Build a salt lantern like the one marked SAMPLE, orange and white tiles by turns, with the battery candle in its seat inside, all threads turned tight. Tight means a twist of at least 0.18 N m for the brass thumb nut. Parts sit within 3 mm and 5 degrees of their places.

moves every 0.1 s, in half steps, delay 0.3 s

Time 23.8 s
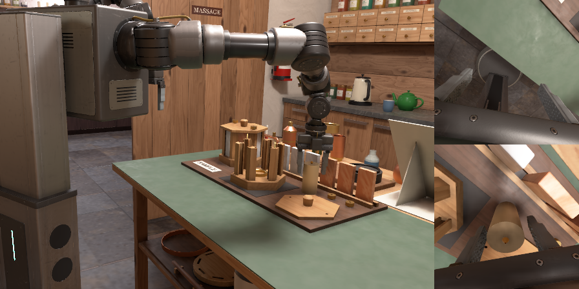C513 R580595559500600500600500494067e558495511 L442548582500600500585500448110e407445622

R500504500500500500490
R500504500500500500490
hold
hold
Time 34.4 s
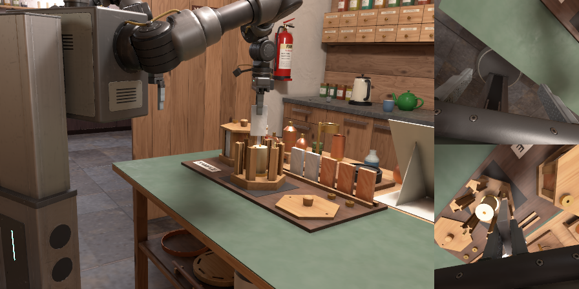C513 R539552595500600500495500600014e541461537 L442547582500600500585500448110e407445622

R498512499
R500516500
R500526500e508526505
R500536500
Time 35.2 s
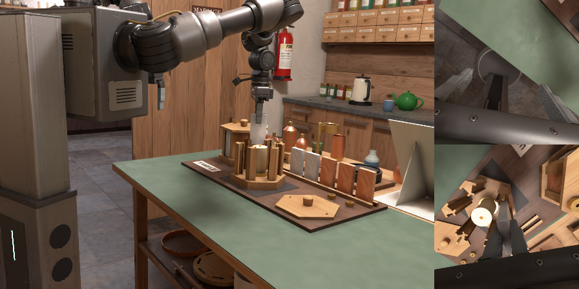C513 R538561595500600500495500600014e543467538 L442547582500600500585500448110e407445622

R498568499e509556508
R500554500e507552507
R500536500
R498520499
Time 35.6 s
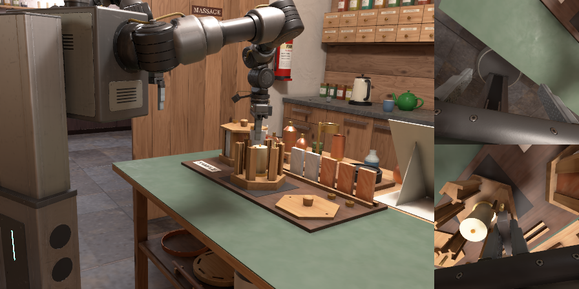C513 R538574595500600500495500600014e545477541 L442547582500600500585500448110e407445622

R498508499
hold
R500500500
hold
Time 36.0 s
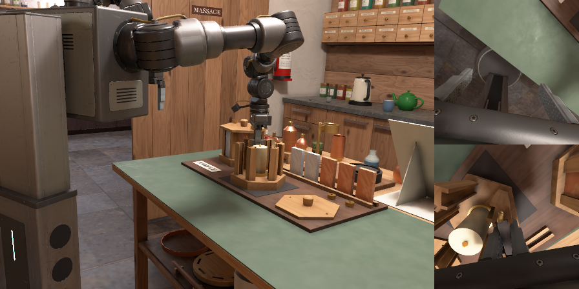C513 R538583595500600500495500600014e546485542 L442547582500600500585500448110e407445622

hold
R500502500500500500516
hold
hold
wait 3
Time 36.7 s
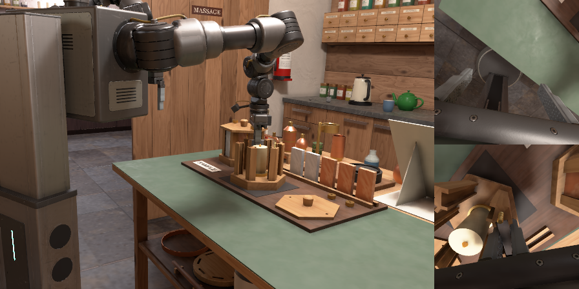C513 R538583595500600500495500600016e546485542 L442547582500600500585500448110e407445622

hold
hold
R500480500
R500460500
R500430500
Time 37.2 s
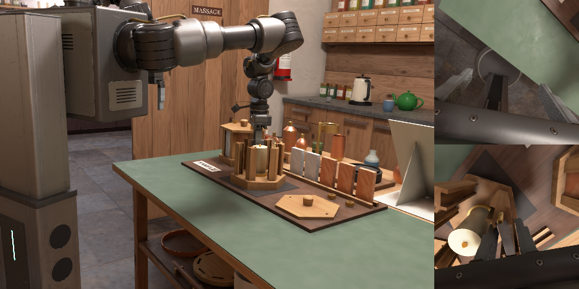C513 R538583595500600500495500600030e546485542 L442547582500600500585500448110e407445622

R504418498498504499500
R527418503498520499500
R552438507500542500500
R588464511500568500500
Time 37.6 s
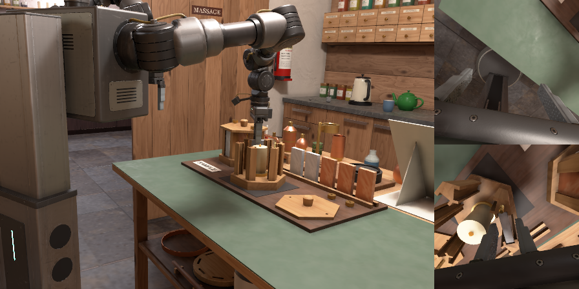C513 R539574595500600500495500600030e546481540 L442547582500600500585500448110e407445622

R610488513500586500500e495510516
R624510514500594500500
R621528515500592500500
R604548511498582499500
